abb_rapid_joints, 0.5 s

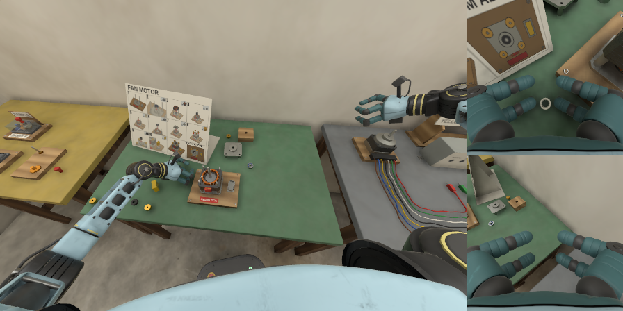R joints 61 91 -66 71 -36 59 -162, 522 -538 1085, 67 47 -57, 57 -82 0, 30, tips 19 -23 109, 19 23 109, -19 23 109, -19 -23 109. L joints 22 34 -37 85 -108 50 -137, 538 114 833, 35 -63 -69, -88 -48 0, 26, tips 19 21 109, 19 -21 109, -19 -21 109, -19 21 109. Torso joints 749. Base. Camera 127 -15 1442, 60 -10 -79, -17 -99 0
T_ROB_R: MoveAbsJ [60.7,90.6,-65.8,70.7,-36.4,58.6,-162.3], vmax, fine, tool0;
T_ROB_R: g_MoveTo 30.4;
T_ROB_R: Set_thumb [18.6,-23.4,108.8];
T_ROB_R: Set_index [18.6,23.2,109.0];
T_ROB_R: Set_middle [-18.6,23.3,108.8];
T_ROB_R: Set_ring [-18.6,-22.8,108.8];
T_ROB_L: MoveAbsJ [22.4,33.8,-36.8,85.3,-108.0,50.0,-137.3], vmax, fine, tool0;
T_ROB_L: g_MoveTo 25.6;
T_ROB_L: Set_thumb [18.6,20.9,108.9];
T_ROB_L: Set_index [18.6,-20.8,108.9];
T_ROB_L: Set_middle [-18.6,-20.8,108.9];
T_ROB_L: Set_ring [-18.6,20.8,108.9];
Set_torso [749.4];
Set_base [0.0,0.0,0.0];

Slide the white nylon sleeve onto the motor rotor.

T_ROB_R: MoveAbsJ [60.7,90.5,-65.7,70.7,-36.6,58.6,-162.1], vmax, fine, tool0;
T_ROB_R: g_MoveTo 30.7;
T_ROB_R: Set_thumb [18.6,-23.2,108.7];
T_ROB_R: Set_index [18.6,23.4,109.1];
T_ROB_R: Set_middle [-18.6,24.2,108.4];
T_ROB_R: Set_ring [-18.6,-23.5,108.9];
T_ROB_L: MoveAbsJ [22.5,33.8,-36.9,85.1,-107.8,49.9,-137.6], vmax, fine, tool0;
T_ROB_L: g_MoveTo 26.0;
T_ROB_L: Set_thumb [18.6,21.0,108.8];
T_ROB_L: Set_index [18.6,-21.2,109.1];
T_ROB_L: Set_middle [-18.6,-21.2,109.1];
T_ROB_L: Set_ring [-18.6,21.2,109.1];
